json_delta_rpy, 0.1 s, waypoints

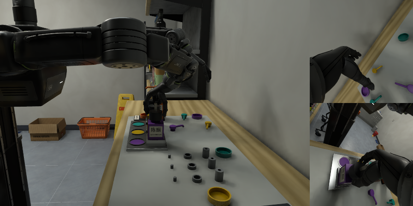R 469 -29 997, 0 0 -100, -80 61 0, 54, tips 12 6 104, 20 72 105, 5 72 105, -8 34 55, -18 32 50. L 662 131 1092, 1 0 -100, -92 40 0, 81, tips 13 10 103, 18 -89 104, 3 -90 105, -11 -90 102, -24 -88 86. Base. Camera 379 -780 1217, 11 96 -24, 99 -11 0

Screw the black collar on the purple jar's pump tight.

{"right": {"position": {"x": -0.3, "y": -0.6, "z": -0.4}, "rotation": {"roll": -0.1, "pitch": -0.1, "yaw": -0.2}, "grip": 0.65, "thumb": {"thumb_x": 0.0, "thumb_y": 3.1, "thumb_z": 0.0}, "index": {"index_x": 0.0, "index_y": -2.5, "index_z": 0.0}, "middle": {"middle_x": 0.0, "middle_y": -2.4, "middle_z": 0.0}, "ring": {"ring_x": 0.0, "ring_y": -0.1, "ring_z": -0.6}, "little": {"little_x": 0.7, "little_y": 0.0, "little_z": -1.6}}, "left": {"position": {"x": -0.2, "y": -0.1, "z": 0.0}, "rotation": {"roll": 0.1, "pitch": 0.0, "yaw": 0.0}}, "base": {"forward": 0.0, "left": 0.1, "turn_left": 0.0}}
